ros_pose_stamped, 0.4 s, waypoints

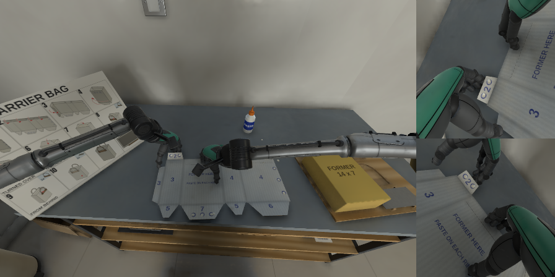R 494 -7 15, 1 5 -100, 89 45 3, 84, tips 15 -3 124, 21 96 125, 4 96 125, -13 97 121, -27 95 107. L 535 145 32, -14 18 -97, -83 52 22, 80, tips 15 1 125, 21 -94 126, 4 -94 125, -12 -95 121, -27 -96 107. Base. Head 0 34. Camera 168 0 494, 71 0 -70, 0 -100 0
right_pose: {position: {x: 0.4940, y: -0.0069, z: 0.0153}, orientation: {x: -0.522, y: -0.852, z: -0.024, w: 0.010}}
right_gripper: {position: 0.0841}
right_thumb: {thumb_x: 0.0149, thumb_y: -0.0029, thumb_z: 0.1243}
right_index: {index_x: 0.0206, index_y: 0.0961, index_z: 0.1253}
right_middle: {middle_x: 0.0039, middle_y: 0.0964, middle_z: 0.1251}
right_ring: {ring_x: -0.0129, ring_y: 0.0966, ring_z: 0.1215}
right_little: {little_x: -0.0272, little_y: 0.0954, little_z: 0.1068}
left_pose: {position: {x: 0.5350, y: 0.1447, z: 0.0318}, orientation: {x: 0.479, y: -0.871, z: -0.113, w: 0.021}}
left_gripper: {position: 0.0802}
left_thumb: {thumb_x: 0.0152, thumb_y: 0.0009, thumb_z: 0.1246}
left_index: {index_x: 0.0211, index_y: -0.0941, index_z: 0.1255}
left_middle: {middle_x: 0.0040, middle_y: -0.0945, middle_z: 0.1255}
left_ring: {ring_x: -0.0125, ring_y: -0.0952, ring_z: 0.1213}
left_little: {little_x: -0.0272, little_y: -0.0959, little_z: 0.1066}
base: {forward: 0.0000, left: 0.0000, turn_left: 0.000}
head: {pan: -0.002, tilt: 0.593}

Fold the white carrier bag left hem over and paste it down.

right_pose: {position: {x: 0.4936, y: -0.0073, z: 0.0082}, orientation: {x: -0.523, y: -0.852, z: -0.018, w: 0.015}}
right_gripper: {position: 0.0823}
right_thumb: {thumb_x: 0.0169, thumb_y: 0.0001, thumb_z: 0.1254}
right_index: {index_x: 0.0206, index_y: 0.0961, index_z: 0.1254}
right_middle: {middle_x: 0.0041, middle_y: 0.0980, middle_z: 0.1255}
right_ring: {ring_x: -0.0126, ring_y: 0.0953, ring_z: 0.1217}
right_little: {little_x: -0.0276, little_y: 0.0970, little_z: 0.1056}
left_pose: {position: {x: 0.5312, y: 0.1447, z: 0.0335}, orientation: {x: 0.478, y: -0.871, z: -0.113, w: 0.022}}
left_gripper: {position: 0.0803}
left_thumb: {thumb_x: 0.0153, thumb_y: 0.0009, thumb_z: 0.1246}
left_index: {index_x: 0.0211, index_y: -0.0934, index_z: 0.1257}
left_middle: {middle_x: 0.0040, middle_y: -0.0945, middle_z: 0.1254}
left_ring: {ring_x: -0.0125, ring_y: -0.0951, ring_z: 0.1213}
left_little: {little_x: -0.0275, little_y: -0.0963, little_z: 0.1062}
base: {forward: 0.0002, left: 0.0003, turn_left: 0.000}
